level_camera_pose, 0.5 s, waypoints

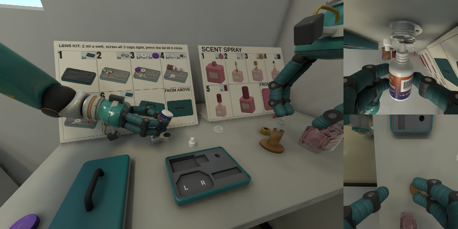R 228 86 181, 0 100 -1, -30 1 95, 32, tips 0 -25 145, 12 24 147, -12 24 147. L -28 151 272, 96 27 11, -11 0 99, 26, tips 0 22 145, 12 -21 146, -12 -21 146. Base. Head -14 26. Camera 216, 0 44 90, 100 0 0
R557521295500600499470501595032t500500500i500500500m500500500 L493538318596527511489500599026t500500500i500500500m500500500 B500500500 E500500

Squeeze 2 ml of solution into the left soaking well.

Rt500499500 L493538318596527511489500599011t500488495i500509497m500511496 E500499
